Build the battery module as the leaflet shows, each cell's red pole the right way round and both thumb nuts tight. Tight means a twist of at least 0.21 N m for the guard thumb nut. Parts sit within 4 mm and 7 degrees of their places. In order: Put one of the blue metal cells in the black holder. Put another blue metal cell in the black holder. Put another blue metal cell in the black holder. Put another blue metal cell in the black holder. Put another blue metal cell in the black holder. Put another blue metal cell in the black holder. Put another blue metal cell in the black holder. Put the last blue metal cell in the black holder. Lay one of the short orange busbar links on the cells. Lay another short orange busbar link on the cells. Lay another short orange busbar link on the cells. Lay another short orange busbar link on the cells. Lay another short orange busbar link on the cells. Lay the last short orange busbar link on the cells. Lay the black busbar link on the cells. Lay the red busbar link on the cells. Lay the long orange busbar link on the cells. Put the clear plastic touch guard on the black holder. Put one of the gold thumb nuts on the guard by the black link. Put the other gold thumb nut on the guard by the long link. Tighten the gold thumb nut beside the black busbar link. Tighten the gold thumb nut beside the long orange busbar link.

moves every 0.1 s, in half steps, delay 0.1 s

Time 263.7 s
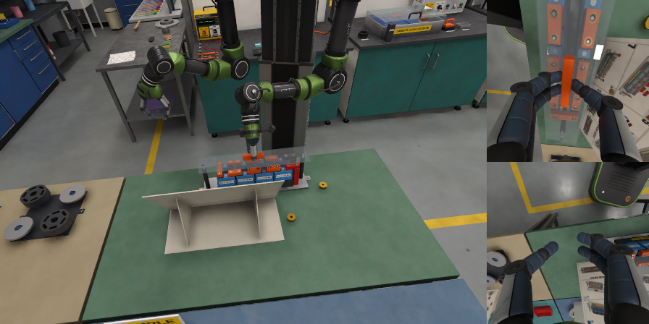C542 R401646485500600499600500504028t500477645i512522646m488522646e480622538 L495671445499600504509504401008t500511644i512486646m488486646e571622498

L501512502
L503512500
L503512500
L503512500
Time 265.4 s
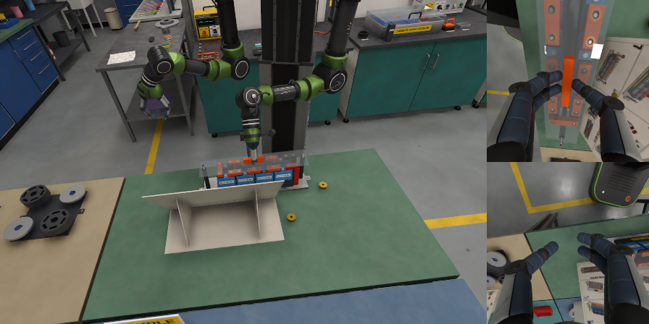C542 R401646485500600499600500504028t500477645i512522646m488522646e480622538 L495674445499600504509504401014t500514645i512483646m488483646e572622498

L521460501500496500500t500509500i500493500m500493500
L542444498500494500500t500516501i500487501m500486501
L575438495499490498500m500487501
L608440492499486498500t500510501
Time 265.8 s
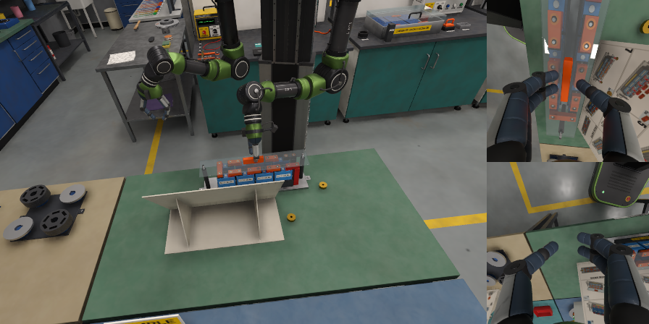C542 R401646485500600499600500504028t500477645i512522646m488522646e480622538 L500667445499600504512504401037t500527645i512473647m488473646e574623500

L634452489499484498500i500496500
L650466487497482500500t500502500
L657482486499482498500
L658496488498482497500
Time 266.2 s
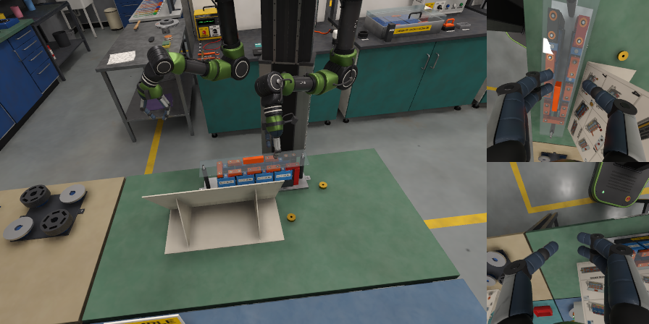C542 R401646485500600499600500504028t500477645i512522646m488522646e480622538 L521661442499600503521503402045t500531645i512470647m488470646e586622507

L655510487498482497500
L654526489496480498500
L647546486496480498500
L638568488496480498500
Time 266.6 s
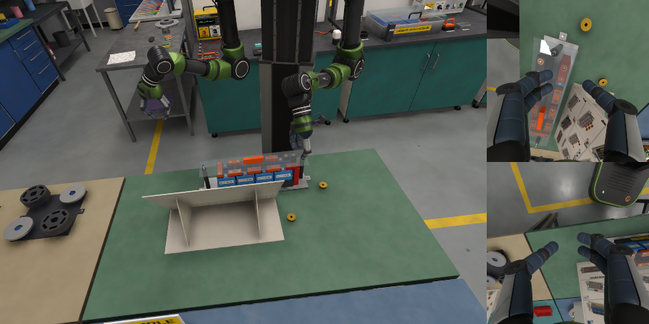C542 R401646485500600499600500504028t500477645i512522646m488522646e480622538 L544664440499600502530503405045t500531645i512469647m488470646e595619521

L619592490496482498500
L602612494496482498500
L578628495496482498500
L556634497496482498500
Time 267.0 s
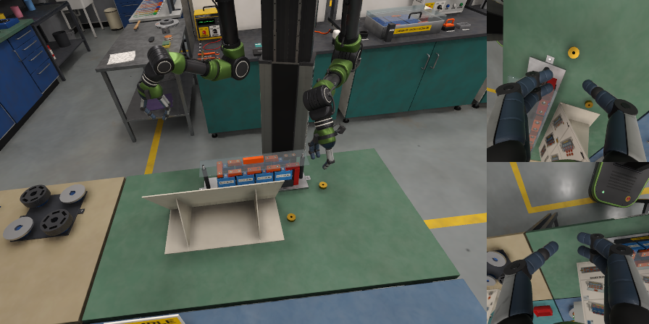C542 R401646485500600499600500504028t500477645i512522646m488522646e480622538 L561679438500600501539501408045t500531645i512469647m488470646e593617530

L534624498497486500500
L518604501
L508572501
L504546502
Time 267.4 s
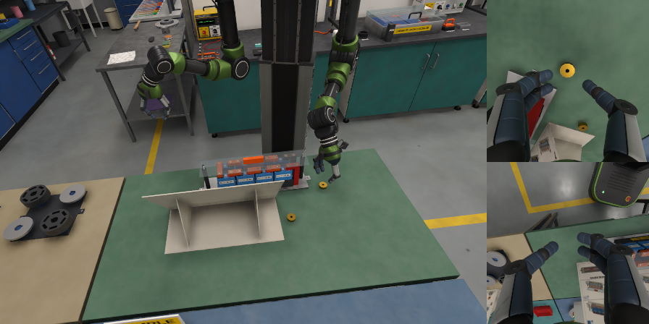C542 R401646485500600499600500504028t500477645i512522646m488522646e480622538 L565696438500600500545501411045t500531645i512469647m488470646e591618530

L501522502499498498500
L500510500
hold
hold
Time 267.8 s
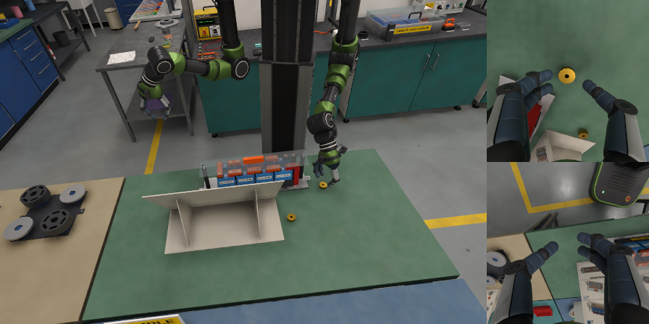C542 R401646485500600499600500504028t500477645i512522646m488522646e480622538 L565699438500600500546500411045t500531645i512469647m488470646e591618529

hold
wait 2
L500510503
L498520501t500496500i500504500m500504500
L497538502t500495500i500505500m500505500
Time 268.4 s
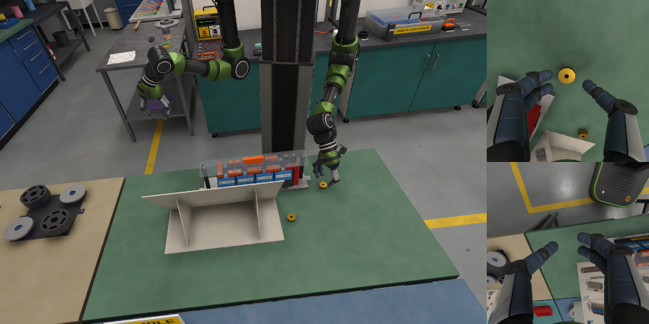C542 R401646485500600499600500504028t500477645i512522646m488522646e480622538 L565700438500600500546500411044t500531645i512470647m488470646e591618528

L498546501500500503500i500505500
L498544501t500495500i500505500m500505500
L498534501t500495500i500505500m500505500
Lt500495500i500505500m500505500
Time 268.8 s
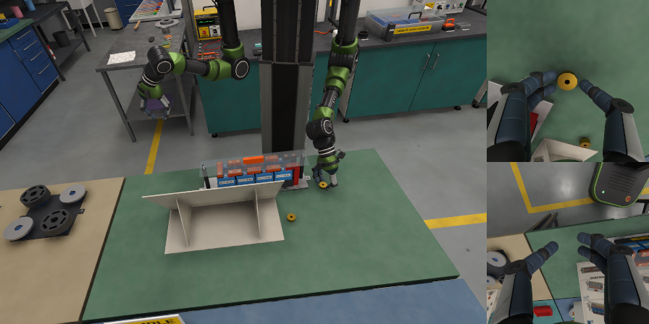C542 R401646485500600499600500504028t500477645i512522646m488522646e480622538 L565707438499600500546500411031t500524645i512476647m488477646e590619526

Lt500495500i500505500m500505500
L501502502t500501500i500505500m500505500
Lt500501500i500505500m500499500
Lt500494498i500504499m500504499
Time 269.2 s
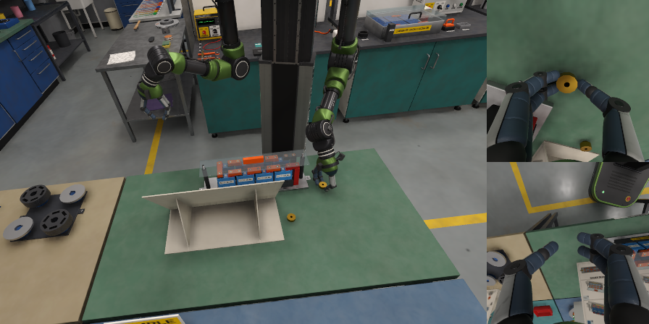C542 R401646485500600499600500504028t500477645i512522646m488522646e480622538 L564708438499600500545500411026t500524646i512481647m488480647e590619526

Lt500486495i500506497m500507497
Lm500508497
Lt500489496i500507497
L501494502t500490497i500508497m500510497
